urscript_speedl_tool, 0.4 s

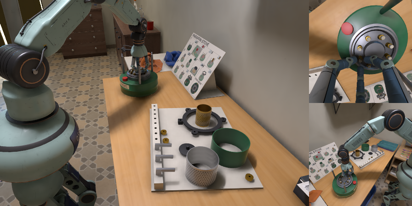R -89 503 1161, -1 100 1, 68 0 73, 21, tips 0 -18 146, 16 9 147, -16 9 146. Base. Camera 644, 0 53 85, 100 1 0

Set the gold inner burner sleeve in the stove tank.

speedl(in_tool([0.000, -0.001, -0.042, 0.00, 0.00, 0.00]), a=5)
rq_move(147)
set_thumb([0.000, -0.063, 0.000])
set_index([0.053, 0.031, 0.000])
set_middle([-0.053, 0.032, 0.000])
set_base([0.000, 0.000, 0.000])
